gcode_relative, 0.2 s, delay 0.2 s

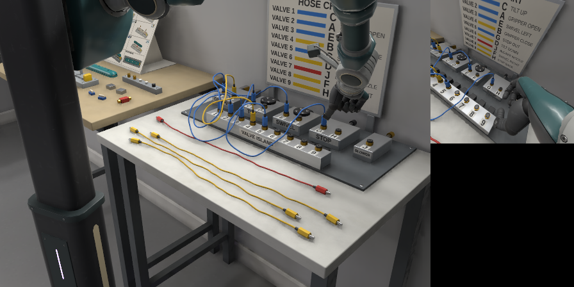R 371 -457 148, 10 35 -93, 99 -16 4, 11, tips 17 28 106, 17 66 107, 6 43 74, -10 40 66, -21 39 60. Base. Camera -656 -643 600, 79 39 -46, 43 -90 -2

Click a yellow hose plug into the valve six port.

G91 G1 X-37.8 Y-11.3 Z0.9 A-11.4 B3.0 C-3.0 S7.5
M100 (thumb) 0.6 1.0 0.2
M100 (index) -0.1 0.5 -0.1
M100 (middle) 0.3 -0.1 -0.7
M100 (ring) 0.0 -0.7 -1.0
M100 (little) -1.0 0.0 0.0
